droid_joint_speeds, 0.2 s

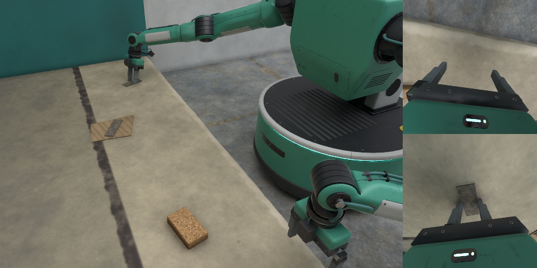R joints 50 54 -31 22 73 -71 -64, 579 -800 14, 24 9 -97, -33 94 0, 37. L joints 16 57 -19 114 61 -102 31, 473 408 93, 0 0 -100, 0 100 0, 110. Torso joints 13. Camera 859 676 696, -34 -75 -57, -91 41 0

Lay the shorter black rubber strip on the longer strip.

[-0.10, 0.11, 0.03, 0.30, 0.02, -0.10, 0.14, 0.76, 0.00, 0.00, 0.00, 0.00, 0.00, 0.00, 0.00, 0.00, 0.000]
